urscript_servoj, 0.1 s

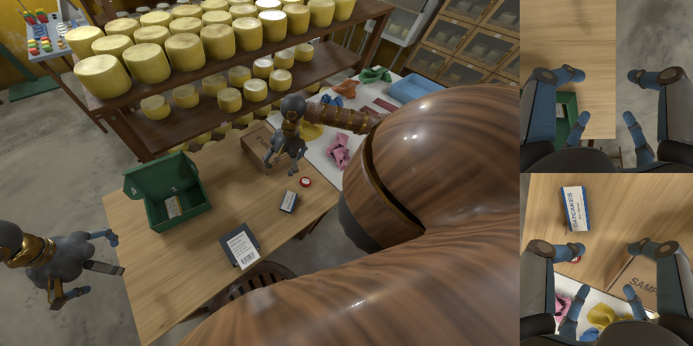R joints 87 70 -101 132 68 -96 58, 458 -391 144, -1 0 -100, 98 -21 0, 109, tips 0 -64 178, 64 0 179, 0 64 178, -64 0 178. L joints 73 106 -117 141 80 -60 22, 421 329 177, 0 -1 -100, -71 71 0, 108, tips 0 64 178, 64 0 179, 0 -64 179, -64 0 179. Torso joints 373. Base. Camera 94 -38 814, 46 -29 -84, -53 -85 0
servoj([1.5261, 1.2263, -1.7548, 2.3087, 1.1932, -1.6749, 1.0078]) # right
rq_move(113) # right
set_thumb([0.000, -0.064, 0.178]) # right
set_index([0.064, 0.000, 0.179]) # right
set_middle([0.000, 0.064, 0.178]) # right
set_ring([-0.064, 0.000, 0.178]) # right
servoj([1.2729, 1.8545, -2.0337, 2.4687, 1.3892, -1.0559, 0.3895]) # left
rq_move(114) # left
set_thumb([0.000, 0.064, 0.178]) # left
set_index([0.064, 0.000, 0.179]) # left
set_middle([0.000, -0.064, 0.179]) # left
set_ring([-0.064, 0.000, 0.179]) # left
set_torso([0.373])
set_base([0.000, 0.000, 0.0000])

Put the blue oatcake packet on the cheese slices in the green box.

servoj([1.5337, 1.2276, -1.7553, 2.3221, 1.1917, -1.6762, 1.0124]) # right
set_middle([0.000, 0.065, 0.178]) # right
servoj([1.2824, 1.8579, -2.0328, 2.4803, 1.3824, -1.0539, 0.3935]) # left
rq_move(113) # left
set_thumb([0.000, 0.064, 0.179]) # left
set_ring([-0.065, 0.000, 0.179]) # left
set_base([-0.016, 0.006, 0.0041])
